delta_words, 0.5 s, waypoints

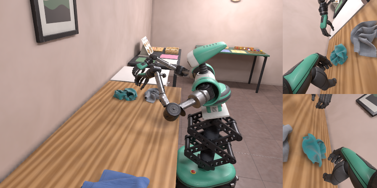R -14 586 1821, -38 91 13, -67 -18 -72, 44, tips 15 17 124, 21 76 126, 4 76 125, -12 78 121, -28 79 110. L 12 566 1497, -40 91 2, 33 17 -93, 40, tips 15 -19 125, 21 -74 126, 4 -74 125, -12 -75 122, -27 -76 109. Base. Camera 1540, 1 39 92, 100 -3 0

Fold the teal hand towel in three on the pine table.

R left 79 down 36 away 9 tipnear 12 cw 31 tipright 13t500500500l500500500 L left 43 down 45 away 62 tipaway 6 ccw 31 tipright 16 open 1t500500500i500500500m500500500l500500500 B500500500
